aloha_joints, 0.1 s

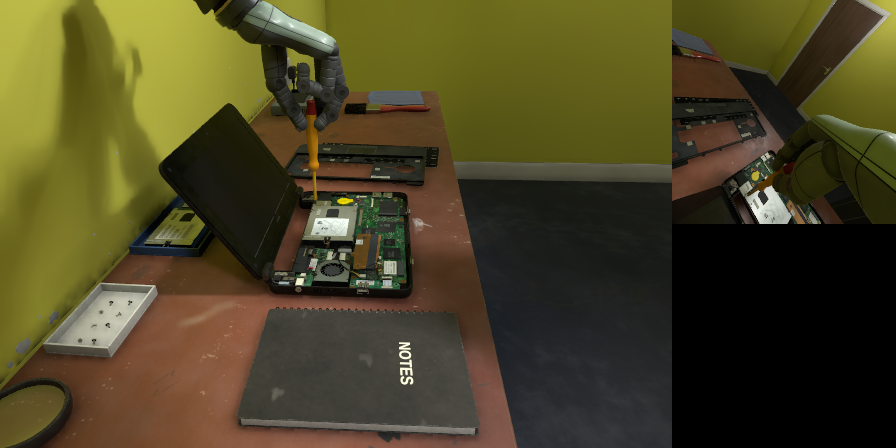R joints -71 50 32 -29 -112 132, 370 511 161, 1 -7 -100, 42 -91 7, 4, tips 20 45 148, 31 66 149, 8 69 150, -14 52 67. Torso joints 736. Camera -289 379 359, 86 13 -49, 13 -99 -4
[-1.238, 0.871, 0.555, -0.500, -1.950, 2.309, 0.03, 0.020, 0.045, 0.148, 0.031, 0.066, 0.149, 0.008, 0.069, 0.150, -0.014, 0.052, 0.067, 0.736]

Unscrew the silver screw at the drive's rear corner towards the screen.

[-1.238, 0.878, 0.535, -0.497, -1.938, 2.316, 0.00, 0.021, 0.056, 0.144, 0.029, 0.059, 0.147, 0.008, 0.062, 0.147, -0.014, 0.051, 0.068, 0.736]
